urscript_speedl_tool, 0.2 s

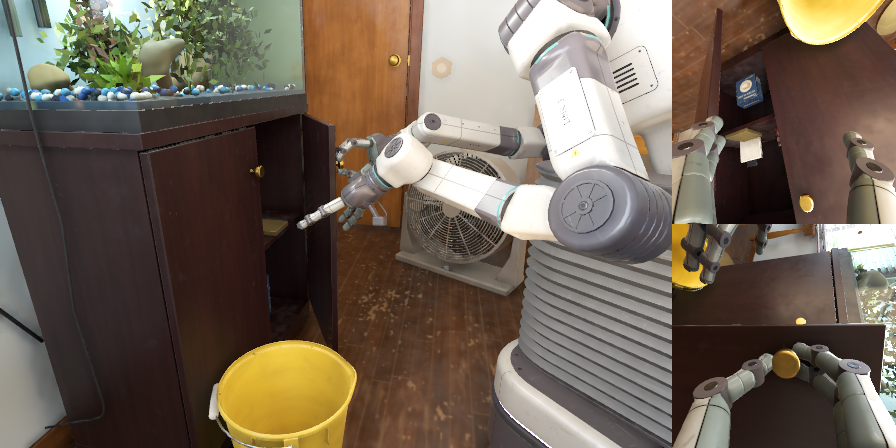R 10 203 1022, -89 21 -41, -19 -98 -9, 17, tips 0 -18 144, 12 17 146, -12 15 145. L -25 300 848, -67 67 31, -60 -25 -76, 126, tips 0 75 146, 12 -74 147, -12 -74 147. Camera 852, 0 34 94, 100 1 0

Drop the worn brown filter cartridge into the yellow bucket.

speedl(in_tool([0.009, -0.026, -0.124, 0.07, 0.27, -0.07]), a=5) # right
rq_move(251) # right
set_thumb([0.000, 0.016, -0.013]) # right
set_index([0.000, -0.008, -0.004]) # right
set_middle([0.000, -0.010, -0.004]) # right
speedl(in_tool([0.006, 0.004, 0.014, 0.10, 0.12, -0.28]), a=5) # left
rq_move(0) # left
set_thumb([0.000, 0.000, 0.000]) # left
set_index([0.000, 0.000, 0.000]) # left
set_middle([0.000, 0.000, 0.000]) # left
